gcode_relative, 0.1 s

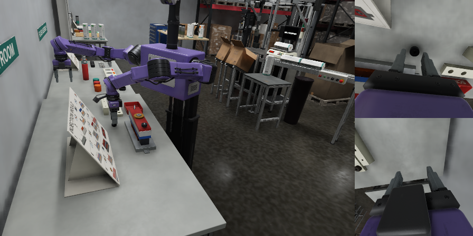R 399 -541 179, 0 0 -100, 86 -51 0, 66. L 357 -132 43, -1 0 -100, -51 -86 0, 42. Base. Camera 1070 808 635, -73 -52 -44, -61 79 8

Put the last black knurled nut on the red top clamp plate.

T2 G91 G1 X0.0 Y-0.4 Z-4.3
